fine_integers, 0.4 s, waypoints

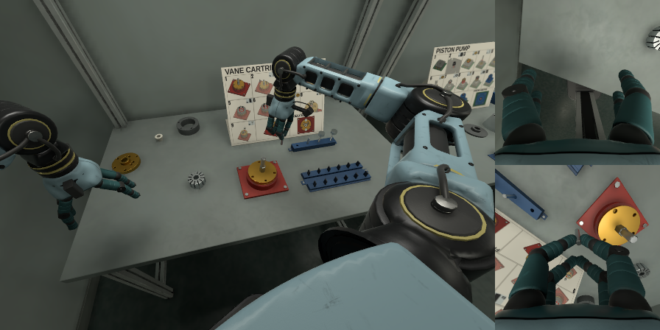R 468 -427 151, 1 -1 -100, -35 94 -1, 2, tips 19 -8 131, 19 10 131, -19 4 130, -19 -7 130. L 495 96 176, 0 0 -100, 0 -100 0, 112, tips 19 66 131, 19 -66 131, -19 -66 131, -19 66 131. Base. Camera 117 -47 577, 53 -38 -76, -58 -81 0
46779,-42668,15085,-5519,30891,-152,240,1858,-821,13057,1857,1039,13105,-1857,425,13044,-1857,-671,13021,49500,9592,17648,31398,1,44,11170,1857,6611,13104,1857,-6612,13102,-1857,-6612,13102,-1857,6615,13100,0,0,0

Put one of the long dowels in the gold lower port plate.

44844,-30402,15523,-10590,29623,41,0,1857,181,12618,1857,-678,12322,-1857,-1050,12284,-1857,734,12291,49510,9570,17625,31397,-2,56,11170,1857,6612,13103,1857,-6612,13102,-1857,-6612,13102,-1857,6616,13100,-1,-1,-1
